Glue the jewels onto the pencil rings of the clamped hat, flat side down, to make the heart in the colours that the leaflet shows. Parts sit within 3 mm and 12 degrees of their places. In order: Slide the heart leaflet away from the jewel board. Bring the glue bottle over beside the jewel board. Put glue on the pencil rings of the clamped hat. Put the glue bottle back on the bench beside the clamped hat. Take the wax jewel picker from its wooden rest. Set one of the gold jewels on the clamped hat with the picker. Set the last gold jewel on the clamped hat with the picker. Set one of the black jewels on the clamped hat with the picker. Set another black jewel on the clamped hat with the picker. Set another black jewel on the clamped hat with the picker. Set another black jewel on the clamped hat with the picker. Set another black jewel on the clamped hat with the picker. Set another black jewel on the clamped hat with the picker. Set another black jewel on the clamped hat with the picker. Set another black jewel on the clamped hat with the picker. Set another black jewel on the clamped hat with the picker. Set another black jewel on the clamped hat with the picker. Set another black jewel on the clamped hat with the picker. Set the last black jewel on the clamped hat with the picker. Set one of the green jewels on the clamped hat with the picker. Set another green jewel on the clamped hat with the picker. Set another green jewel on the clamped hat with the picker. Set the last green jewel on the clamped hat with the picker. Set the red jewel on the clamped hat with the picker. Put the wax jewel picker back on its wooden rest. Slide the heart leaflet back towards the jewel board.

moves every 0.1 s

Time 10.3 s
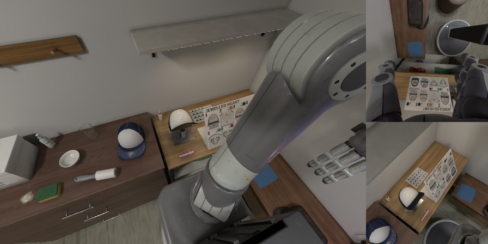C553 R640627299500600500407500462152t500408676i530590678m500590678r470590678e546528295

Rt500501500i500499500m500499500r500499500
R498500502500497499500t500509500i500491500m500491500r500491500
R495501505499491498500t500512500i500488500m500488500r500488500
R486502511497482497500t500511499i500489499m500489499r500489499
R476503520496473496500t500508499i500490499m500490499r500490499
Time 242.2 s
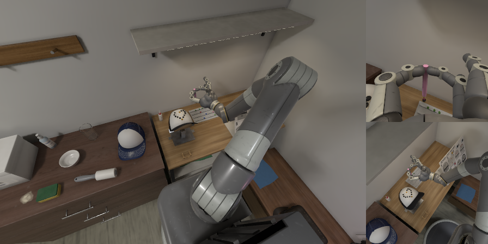C553 R518658433438508578576484562003t500483658i530594676m500509661r470595677e576567337

R453470472495473493500
R453473469493474494500
R453476467493476496500
R455481464493479498500
R458487464494482499500
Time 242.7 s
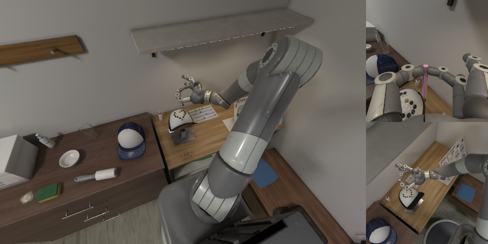C553 R492645414413521544542488590003t500483658i530594676m500509661r470595677e563550329

R468494469496487499500
R479501478497492499500
R488506486
R494507492
R498505496500499501500
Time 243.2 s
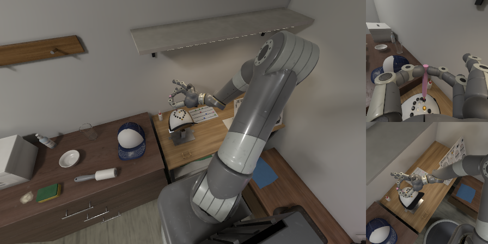C553 R483647404409523534533491594003t500483658i530594676m500509661r470595677e559548329

hold
hold
hold
hold
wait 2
R502504500
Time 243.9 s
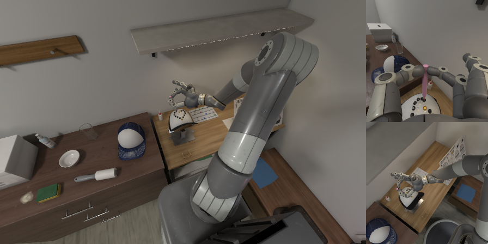C553 R483647404409522534533491594003t500483658i530594676m500509661r470595677e559548329

R503508500
R503508501
R502505500500500499500
hold
R500501500
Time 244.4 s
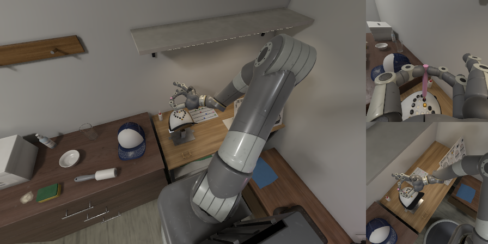C553 R485650404409523534533491594003t500483658i530594676m500509661r470595677e560550331

hold
hold
hold
R500499500
R500497500
R499495500
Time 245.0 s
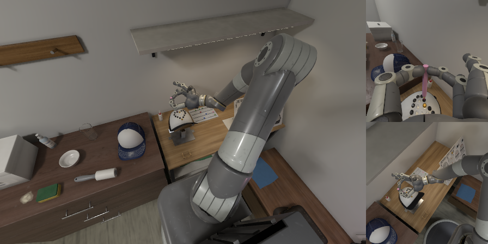C553 R484649404409523534533491594003t500483658i530594676m500509661r470595677e560550330

R499495499
R499496500
R499497500
hold
hold
hold
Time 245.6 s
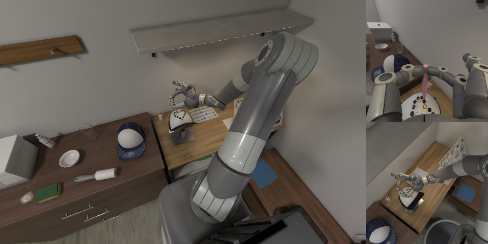C553 R484648404409523534533491594003t500483658i530594676m500509661r470595677e559548329

R500497500
R500494501500500501500
R501491503502501502500
R506490507504503504500
R515494514507506507500
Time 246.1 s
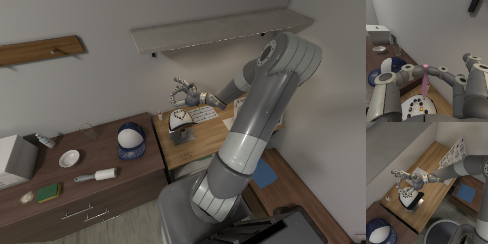C553 R486644407409518538536489593003t500483658i530594676m500509661r470595677e560548328

R524502523509510510500
R532515529509515513500
R537527532508519514500
R536534533504521513500
R534538533500523511500e527553518
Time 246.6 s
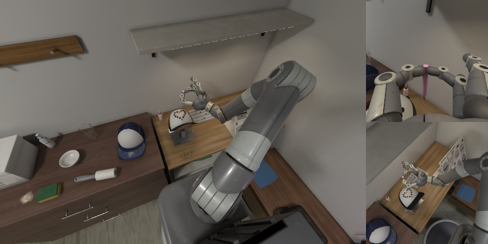C553 R504655424424493565566489575003t500483658i530594676m500509661r470595677e578570337

R530540532498524508500
R528542532496524505500
R527543533494523503500
R526544533494521502500
R524544532494518500500
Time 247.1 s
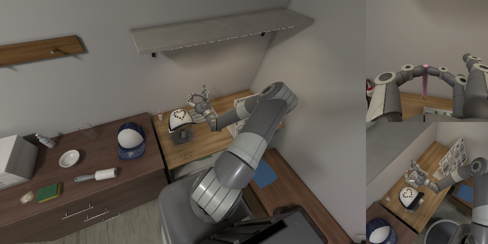C553 R520678443457494590590500543003t500483658i530594676m500509661r470595677e585595345

R522542530494516499500e494531514
R517537524495513499500e492527513
R512531517496509499500e493523510
R507523510498505499500e496517506
R504516505e497512504
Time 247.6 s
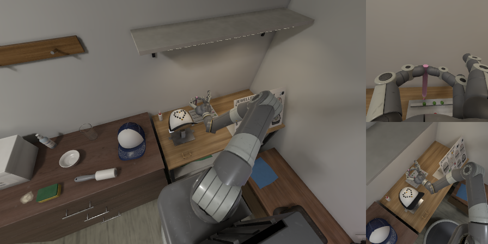C553 R528696453472500596596500528003t500483658i530594676m500509661r470595677e583610351

R501508501
hold
R499500500
hold
hold
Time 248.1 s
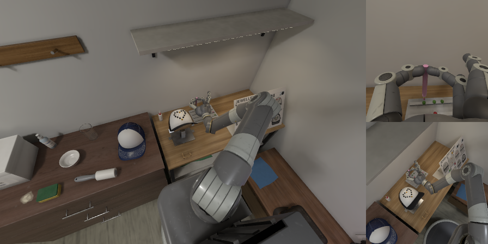C553 R528697453472501596596500528003t500483658i530594676m500509661r470595677e582611351

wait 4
R500504499
R500508499
R500509499
R500507500
R500504500
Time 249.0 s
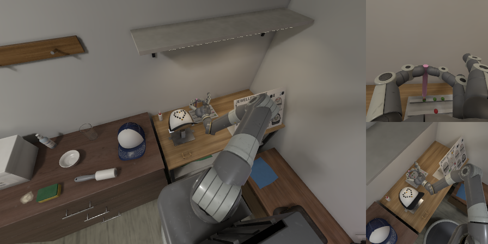C553 R528700453472501596596500528003t500483658i530594676m500509661r470595677e582614352

R500501500
R500498500
R501495500
R501492500
R500492500
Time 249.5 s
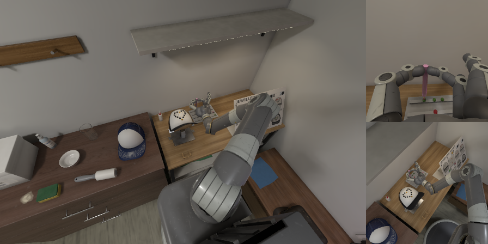C553 R528698453473501596596500527003t500483658i530594676m500509661r470595677e582613351

R499494500
R499497500
R500498500
hold
hold
